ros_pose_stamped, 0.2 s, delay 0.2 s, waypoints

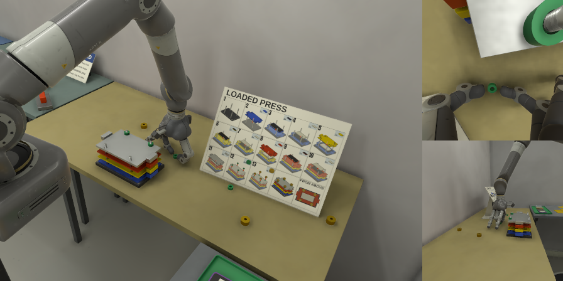R 612 -83 8, 1 1 -100, 34 94 2, 28, tips 0 -27 158, 30 125 157, 0 24 160, -30 119 162. Base. Camera -243 -576 794, 75 31 -58, 43 -90 7
pose: {position: {x: 0.6125, y: -0.0829, z: 0.0077}, orientation: {x: 0.174, y: 0.985, z: 0.008, w: 0.005}}
gripper: {position: 0.0279}
thumb: {thumb_x: 0.0000, thumb_y: -0.0268, thumb_z: 0.1575}
index: {index_x: 0.0303, index_y: 0.1246, index_z: 0.1570}
middle: {middle_x: 0.0000, middle_y: 0.0244, middle_z: 0.1604}
ring: {ring_x: -0.0303, ring_y: 0.1189, ring_z: 0.1620}
base: {forward: 0.0000, left: 0.0000, turn_left: 0.000}

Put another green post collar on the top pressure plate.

pose: {position: {x: 0.6132, y: -0.0828, z: 0.0085}, orientation: {x: 0.178, y: 0.984, z: 0.008, w: 0.005}}
gripper: {position: 0.0181}
thumb: {thumb_x: 0.0000, thumb_y: -0.0218, thumb_z: 0.1585}
index: {index_x: 0.0303, index_y: 0.1243, index_z: 0.1574}
middle: {middle_x: 0.0000, middle_y: 0.0194, middle_z: 0.1604}
ring: {ring_x: -0.0303, ring_y: 0.1245, ring_z: 0.1564}
